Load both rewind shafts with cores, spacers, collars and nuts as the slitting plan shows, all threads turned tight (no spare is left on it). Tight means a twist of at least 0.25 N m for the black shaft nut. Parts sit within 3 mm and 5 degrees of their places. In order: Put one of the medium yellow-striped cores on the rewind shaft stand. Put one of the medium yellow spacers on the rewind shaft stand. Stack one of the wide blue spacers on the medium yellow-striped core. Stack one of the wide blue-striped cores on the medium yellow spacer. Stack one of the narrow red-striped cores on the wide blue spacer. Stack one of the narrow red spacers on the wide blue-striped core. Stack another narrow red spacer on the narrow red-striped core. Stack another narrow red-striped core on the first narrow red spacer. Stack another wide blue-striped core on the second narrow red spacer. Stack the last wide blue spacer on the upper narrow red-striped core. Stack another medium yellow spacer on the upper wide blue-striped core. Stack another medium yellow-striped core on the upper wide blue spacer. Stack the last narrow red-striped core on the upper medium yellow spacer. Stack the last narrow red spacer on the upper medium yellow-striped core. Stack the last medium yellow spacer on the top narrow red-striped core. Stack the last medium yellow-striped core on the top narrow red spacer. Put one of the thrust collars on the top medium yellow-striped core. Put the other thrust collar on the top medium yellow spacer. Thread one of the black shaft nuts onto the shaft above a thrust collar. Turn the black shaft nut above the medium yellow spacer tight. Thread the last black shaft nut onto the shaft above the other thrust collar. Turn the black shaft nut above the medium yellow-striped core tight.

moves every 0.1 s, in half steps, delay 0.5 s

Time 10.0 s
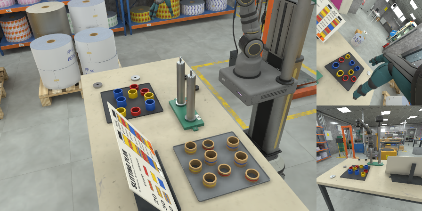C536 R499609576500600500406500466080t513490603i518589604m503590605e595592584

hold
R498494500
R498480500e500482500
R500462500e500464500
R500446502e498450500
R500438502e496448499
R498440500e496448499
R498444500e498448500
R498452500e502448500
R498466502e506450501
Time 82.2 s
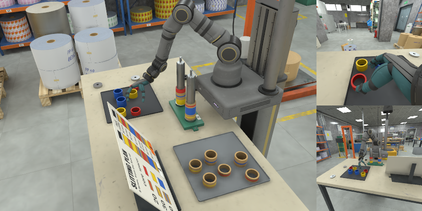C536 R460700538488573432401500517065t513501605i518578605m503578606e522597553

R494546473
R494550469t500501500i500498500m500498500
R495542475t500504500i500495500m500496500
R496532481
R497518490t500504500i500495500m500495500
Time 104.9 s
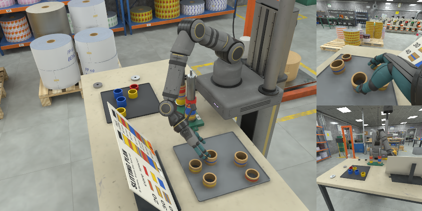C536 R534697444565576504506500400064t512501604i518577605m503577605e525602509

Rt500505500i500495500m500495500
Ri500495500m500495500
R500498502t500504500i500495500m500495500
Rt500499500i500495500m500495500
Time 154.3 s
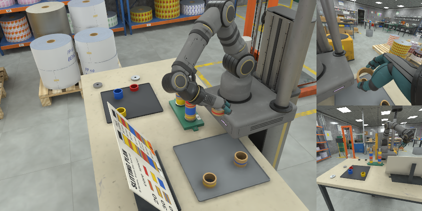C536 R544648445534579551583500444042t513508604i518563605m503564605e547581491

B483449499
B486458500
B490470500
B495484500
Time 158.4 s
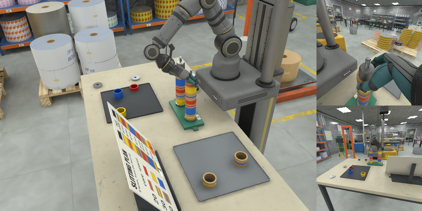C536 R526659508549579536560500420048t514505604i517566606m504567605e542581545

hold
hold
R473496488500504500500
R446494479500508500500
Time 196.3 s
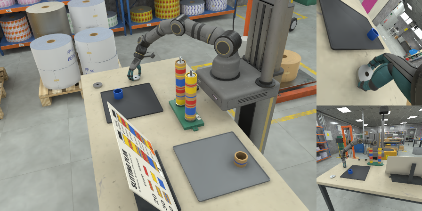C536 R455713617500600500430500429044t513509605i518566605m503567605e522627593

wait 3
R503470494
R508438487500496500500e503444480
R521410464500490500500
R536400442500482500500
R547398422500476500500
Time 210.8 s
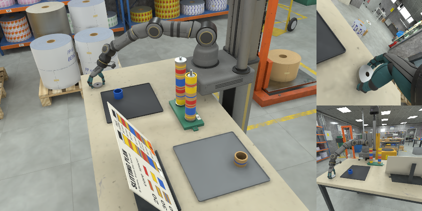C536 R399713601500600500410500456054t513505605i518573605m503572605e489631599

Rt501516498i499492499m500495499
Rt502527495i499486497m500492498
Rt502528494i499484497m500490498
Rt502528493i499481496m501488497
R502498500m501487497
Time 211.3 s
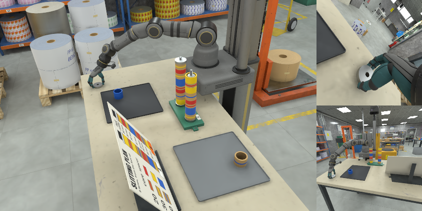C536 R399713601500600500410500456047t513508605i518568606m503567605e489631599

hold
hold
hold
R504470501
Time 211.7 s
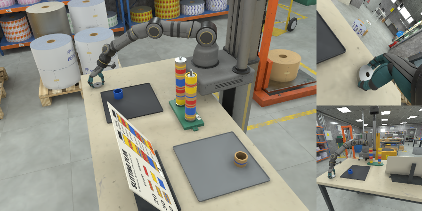C536 R399713601500600500410500456043t513511604i518567605m503567605e490631599

R508438503500498500500t500525495i499484497m501489498
R525406507500492500500t500520497i500487498m501491498
R547390514500486500500t500521496
R566384521500482500500t501524495i499485497m500489497e546382506
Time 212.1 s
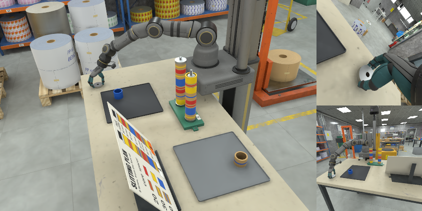C536 R399713601500600500410500456043t513511604i518567605m503567605e490631599

R576386522500482500500t501528494i499483497e556386505
R582388523500482498500m500488497
R586392522500482498500t502528493
R588394522500482498500
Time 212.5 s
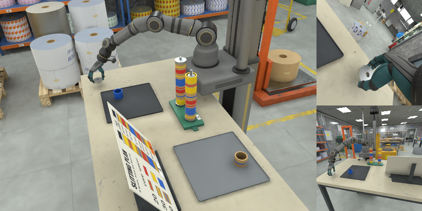C536 R402703602500600500411500454044t513510604i518567605m503567605e491623599

R590396520500482498500
R588404520500484498500
R582414517500486498500
R567434515498490498500
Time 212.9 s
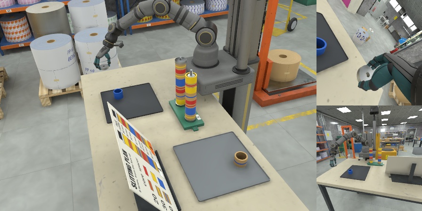C536 R414684606499600500416499445043t512510604i519566605m503566605e500603601

R547452508498492498500
R527474506
hold
hold
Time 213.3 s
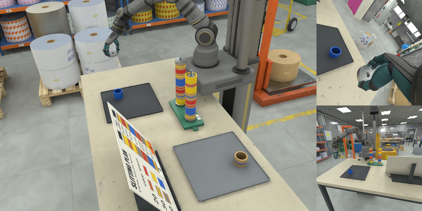C536 R429666609499600501422500437043t513511604i519566605m503567605e513589601

hold
hold
B500502500
B498508500
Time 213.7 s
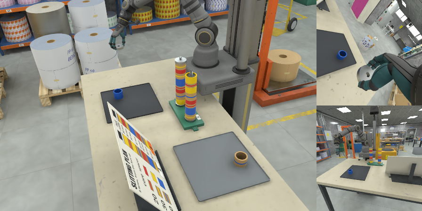C536 R437659611500600500425500434043t513511604i519566605m503567605e521583600

B496517500
B495526500
B493534500
B491542500
B489549500
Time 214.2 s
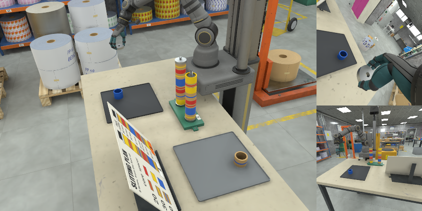C536 R438659610500600500425500434043t513511604i519566605m503567605e521583599

B488556500
B488561500
B487565500
Rt502528494i498483496m502488497 B486567500
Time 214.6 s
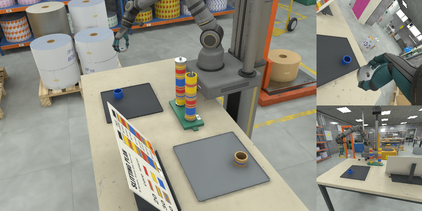C536 R444659600500600500425500434043t513511604i519566605m503567605e527583591

B485569500
B485570500
B485569500
B486567499
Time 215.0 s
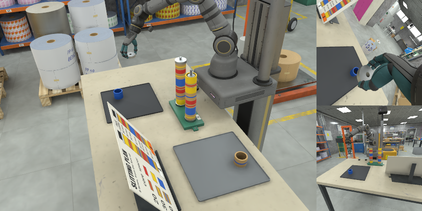C536 R457659579500600500425500434043t513511604i519566605m503567605e539583571

B487564499
B488560500
B489554500
B490548500
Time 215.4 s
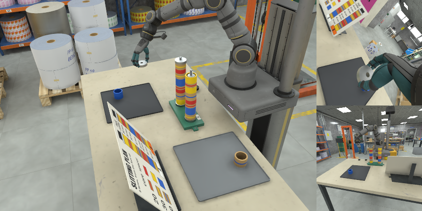C536 R473659553500600500425500434043t513510604i518566605m504566605e555583545

B491540500
B493532500
B495524500
B497516500
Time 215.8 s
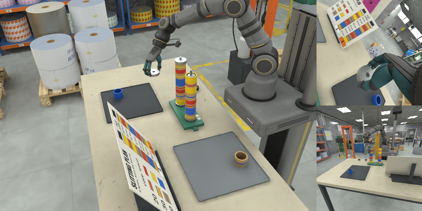C536 R487658530500600500425500434043t513510604i518566605m504566605e569583521

hold
hold
hold
hold
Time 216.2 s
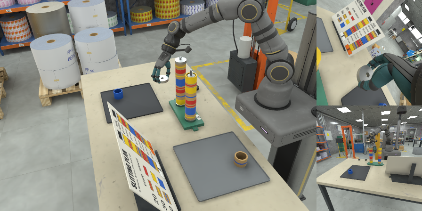C536 R496658516500600500425500434043t513510604i518566605m504566605e579583506

hold
hold
hold
R518482502500498500500t503529493m500488497
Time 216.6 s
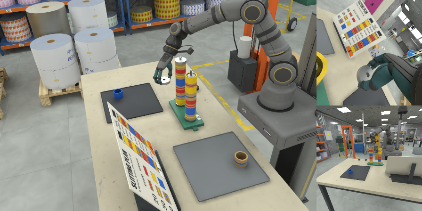C536 R497659514500600500425500434043t513510604i518566605m504566605e581583502

R540462503500496500500
R566440507500492500500
R582428507500490500500
R586426507500490500500
R582432505500490498500
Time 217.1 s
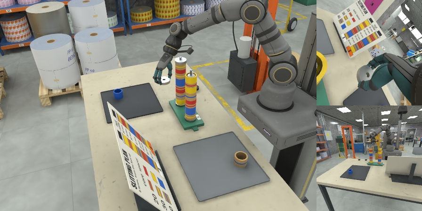C536 R497659514500600500425500434043t513510604i518566605m504566605e581583503

R564450503
R546470502500494498500
R524486501
hold
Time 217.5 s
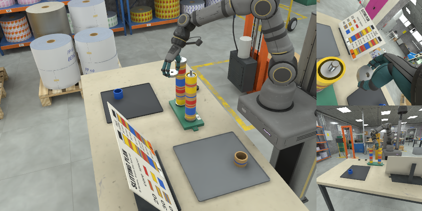C536 R508649515499600500428500431043t514510604i518566605m503566605e589578500

hold
hold
R510500489
R521502479
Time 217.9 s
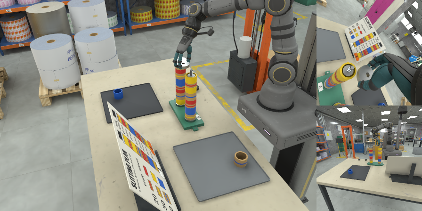C536 R519641515500600500431500428043t514510604i518566605m503566605e599575497

R530504470
R530506470
R524504475
R517504482
R510504489
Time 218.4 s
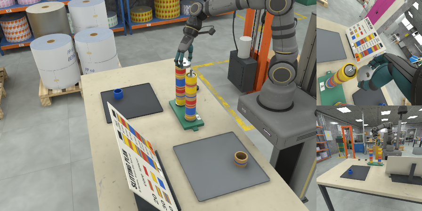C536 R520640515500600500431500428043t514510604i518566605m503566605e601574497

R505506495t501529494
R500506498
R498508500
R498508502
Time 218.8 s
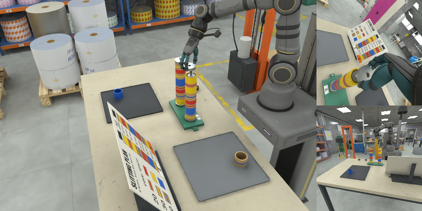C536 R525641510500600500431500428043t514510604i518566605m503566605e607573494

R498508502
hold
hold
hold
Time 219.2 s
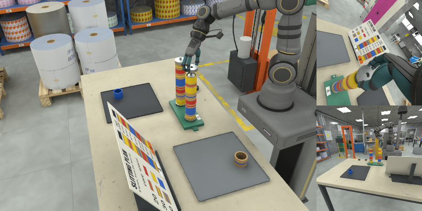C536 R527642508500600500431500428043t513510604i518566605m503566605e608573493

R500512500
R500524500
R500528500
R498524500t500522496i499488498m501491498
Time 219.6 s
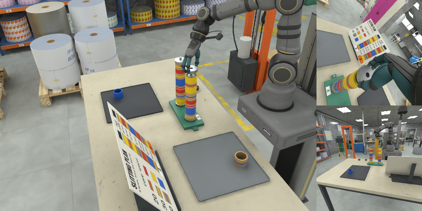C536 R526644509500600500431500427043t513510605i518566605m503566605e607573493

R498514500t500508499i500496499m501497499
Rt500499500i500501500m500501500
R498502500t500499500i500501500m500501500
Rt500498500i500502500m500502500
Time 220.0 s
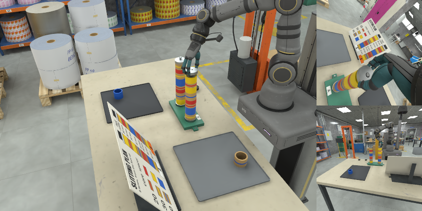C536 R527646509500600500431500427043t513510605i518566605m503566605e607573494

Rt500498500i500502500m500502500
Rt500495500i500506500m500506500
Rt500491500i499510500m500510500
Ri499510500m500510500
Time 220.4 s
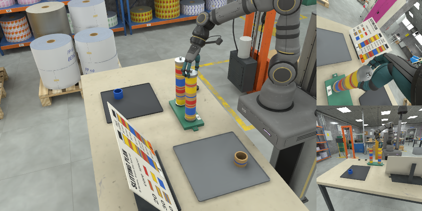C536 R527649509500600500431500428046t513508605i518567605m503567605e606573494

Rt500495500m501507500
Rt500499500
hold
hold
hold
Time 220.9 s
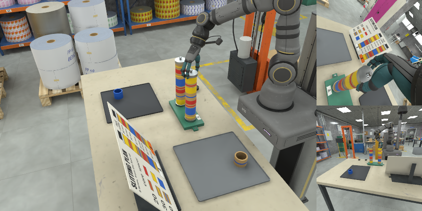C536 R526649509500600500431500427061t513501605i518575605m503575605e606573494

R501472506
R504446517500498500500t500502500i500496500m500497500
R513436552500494500500t500504500i500494500m500495500
R525452588498488500500t500504500
R535486614498484500500t500504500i500496500m500495500
R543518619500484500500t500504500
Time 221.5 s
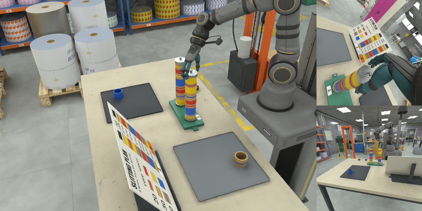C536 R526649509500600500431500427068t513499605i518579605m504580605e606573494

R547548613500484500500t500506500i500495500
R546568607500486498500t500501500i500499500
R541584602500488498500t500504500i500497500m500498500
R533592597500490498500t500499500i500502500m499500500
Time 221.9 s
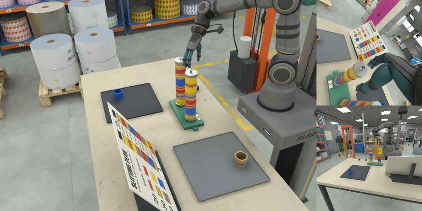C536 R529639518500600500434500425059t513502605i518574605m504575605e606573495

R525596596502490500500m499500500
R515598597502492500500m500501500
R505598598502494500500
R499600595502494500500
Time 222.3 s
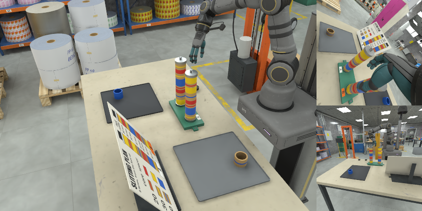C536 R538647538500600499442499419052t513506605i517571605m504573605e598576502

R496602592
R494602590502496500500
R493602580502496500500
R495598566
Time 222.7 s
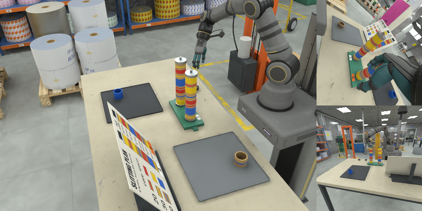C536 R542664555500600499446499416053t513506605i518572605m503572605e588583515

R496582542502498500500
R497560522
R497534508
hold
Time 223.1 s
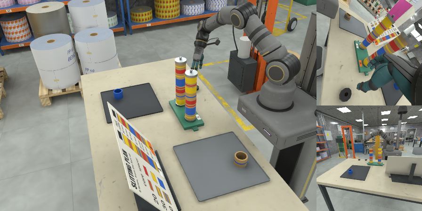C536 R542682571500600499449499414054t513506605i518572605m503573605e580598529

hold
hold
hold
hold
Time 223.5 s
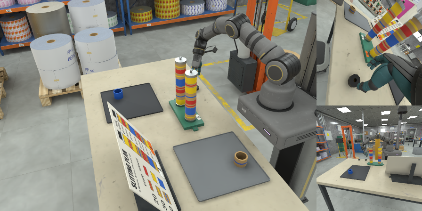C536 R541695578500600499451500413054t513506605i518572605m503573605e578612538

hold
R498498498
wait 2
R498516498
R496534499
R496548499
R496552499
R498554500
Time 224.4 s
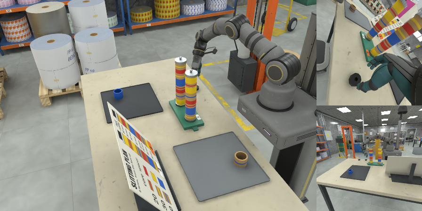C536 R541696578500600500450500413054t513506605i518572605m503573605e578613539

R500552500
R500540498
R500528498t500502500i500497500m500497500
R498516498t500504500i500494500m500495500
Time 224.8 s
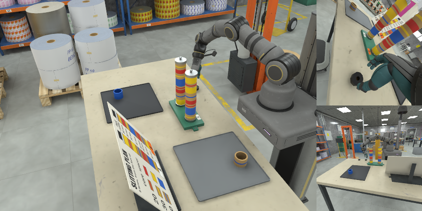C536 R541701578500600500450500413054t513506605i518572605m503573605e577616540

R498508500m500495500
Rt500504500i500495500m500495500
Rt500504500i500495500m500495500
R500500498t500504500i500495500m500495500
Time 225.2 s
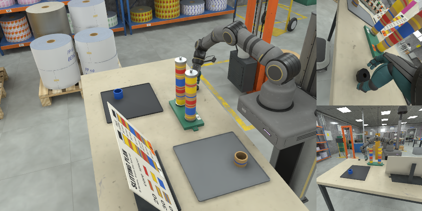C536 R541709578500600500450500413054t513506605i518572605m504573605e577621542

Rt500504500i500495500m500495500
Rt499504500i500495500m500495500
Rt499500500i500495500m500497500
Rt500505499i500498499
